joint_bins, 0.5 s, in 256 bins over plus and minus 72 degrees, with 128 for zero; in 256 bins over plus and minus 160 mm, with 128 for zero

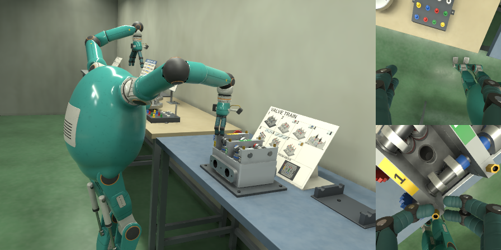R joints 75 121 -71 119 109 -80 158, 286 -485 1033, 0 0 -100, -79 -62 0, 12, tips 0 -14 128, 12 15 131, -12 15 130. L joints 166 97 -130 94 -60 111 -68, 337 430 1255, 0 0 -100, 0 -100 0, 126, tips 0 75 145, 12 -74 147, -12 -74 147. Torso joints 484. Base. Camera -638 -1468 1400, 58 78 -24, 81 -59 7

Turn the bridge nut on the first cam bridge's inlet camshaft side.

128 125 132 135 127 127 138 28 128 124 130 128 128 128 128 127 128 128 128 128 128 128 128 128 255 128 128 128 128 128 128 128 128 128 128 128 128 128
